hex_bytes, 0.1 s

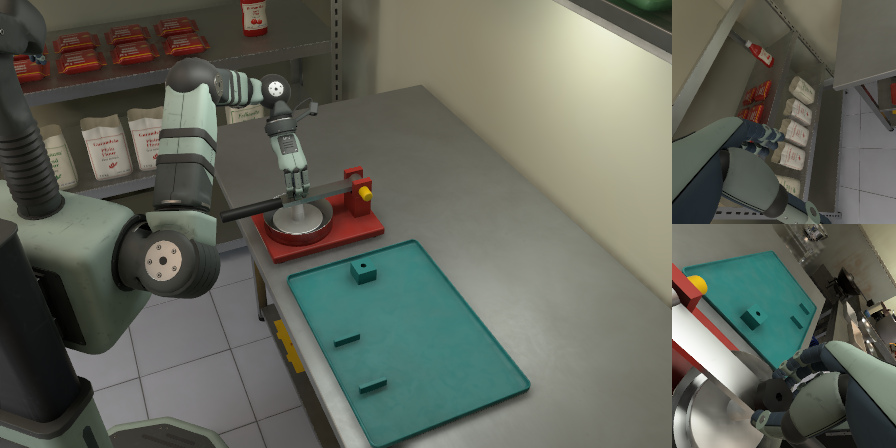R -84 788 1076, 1 100 1, 33 1 -94, 35, tips 14 14 104, 19 60 105, 3 62 105, -10 55 103. L -652 595 1234, 0 100 0, -33 0 -94, 81, tips 13 10 103, 18 -89 104, 3 -89 105, -11 -90 102. Base. Camera 915, 0 64 77, 100 1 0

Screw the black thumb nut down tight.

8038007FA7FB80477990F8007F48018008008007FE80D800800800800800800800800800800000800800800800800800800800800800800800800800800
